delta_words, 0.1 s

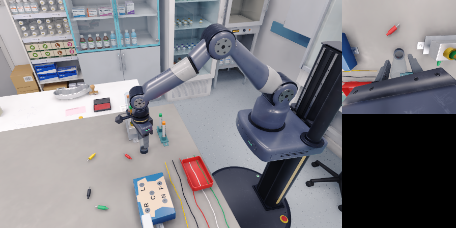R -112 665 665, 0 100 0, -53 0 85, 50. Base. Camera 730, 1 61 79, 100 -1 0

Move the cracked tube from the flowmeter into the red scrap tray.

R left 1 up 12 near 1 tipaway 0
